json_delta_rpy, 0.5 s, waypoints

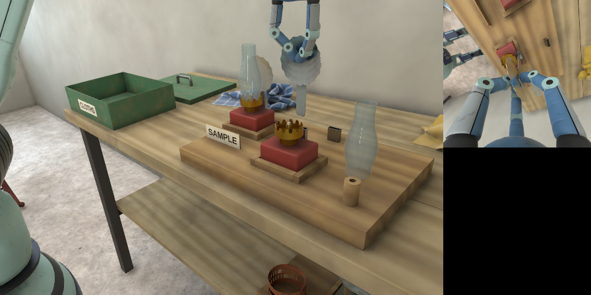R 489 -95 243, 0 0 -100, 68 -73 0, 1, tips 0 -7 144, 11 7 146, -6 1 145. Base. Camera 47 -516 370, 48 76 -44, 82 -56 -8

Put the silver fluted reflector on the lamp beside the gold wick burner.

{"arm": {"position": {"x": 1.3, "y": 0.2, "z": -21.0}, "rotation": {"roll": 0.5, "pitch": -0.3, "yaw": 1.4}, "grip": 0.25, "thumb": {"thumb_x": 0.0, "thumb_y": 24.9, "thumb_z": -18.9}, "index": {"index_x": -35.2, "index_y": -21.4, "index_z": -33.3}, "middle": {"middle_x": 33.1, "middle_y": -17.0, "middle_z": -32.9}}, "base": {"forward": 0.0, "left": -0.2, "turn_left": 0.0}}
